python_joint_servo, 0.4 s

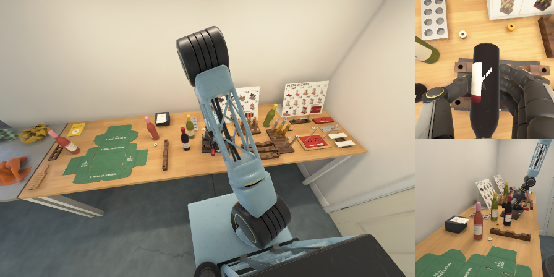R joints -20 41 -18 131 -2 -17 116, 662 -9 87, 47 -13 -87, -26 -96 0, 50, tips 0 -36 175, 30 37 178, 0 37 178, -30 31 177. Torso joints 576. Base. Camera 15 186 922, 61 -14 -78, -23 -97 0
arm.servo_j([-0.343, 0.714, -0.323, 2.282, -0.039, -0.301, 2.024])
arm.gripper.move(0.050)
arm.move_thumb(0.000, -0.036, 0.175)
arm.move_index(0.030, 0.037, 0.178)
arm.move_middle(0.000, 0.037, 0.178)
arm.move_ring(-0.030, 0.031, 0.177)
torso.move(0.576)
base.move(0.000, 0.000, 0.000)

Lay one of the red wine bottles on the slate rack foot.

arm.servo_j([-0.349, 0.764, -0.330, 2.270, -0.070, -0.336, 2.069])
arm.gripper.move(0.035)
arm.move_thumb(0.000, -0.008, 0.165)
arm.move_index(0.030, 0.019, 0.174)
arm.move_middle(0.000, 0.018, 0.174)
arm.move_ring(-0.030, 0.020, 0.174)
